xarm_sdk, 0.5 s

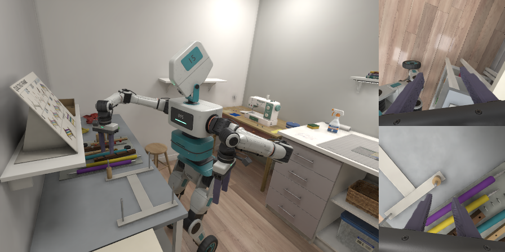R 524 -179 170, 1 1 -100, 53 -85 0, 44. L 301 451 174, 0 0 -100, 97 26 0, 80. Base. Camera 858 813 709, -65 -67 -35, -74 67 7
right.set_servo_cartesian([524.4, -179.1, 169.6, -179.9, -0.5, 32.3])
right.set_gripper_position(292)
left.set_servo_cartesian([300.5, 450.7, 174.0, -179.9, 0.1, 104.8])
left.set_gripper_position(534)
base.move(0.0, 0.0, 0.0)

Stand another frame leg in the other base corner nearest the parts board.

right.set_servo_cartesian([480.3, -295.4, 189.3, -179.0, -0.4, 31.2])
left.set_servo_cartesian([300.3, 450.6, 173.8, -179.9, 0.0, 104.8])
